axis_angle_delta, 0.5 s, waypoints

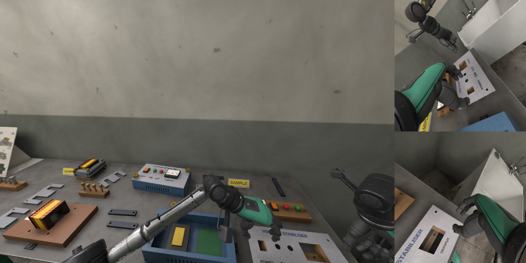R 394 -402 95, -4 26 -97, 0 -97 -26, 32, tips 15 23 124, 24 70 125, 6 70 125, -10 41 66, -21 39 60. L 398 -145 100, 5 -22 -97, 0 97 -22, 56, tips 15 -11 124, 24 -83 126, 6 -82 125, -10 -40 66, -21 -39 59. Base. Camera 126 11 542, 92 11 -38, 12 -99 -1

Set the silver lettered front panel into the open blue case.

right position: 0.8 0.8 -5.6; rotation: -0.75 0.14 -0.64 0.6; gripper: 3.2; thumb: 0.0 0.0 0.0; index: 0.0 0.0 0.0; middle: 0.0 0.0 0.0; ring: 0.0 0.0 0.0; little: 0.0 0.0 -0.1
left position: 0.1 -0.5 -6.2; rotation: 0.36 0.93 0.09 0.6; gripper: 5.7; thumb: 0.0 0.0 0.0; index: 0.0 0.0 0.0; middle: 0.0 0.0 0.0; ring: 0.0 0.0 0.0; little: 0.1 0.0 0.0
base: 0.0 0.0 0.0
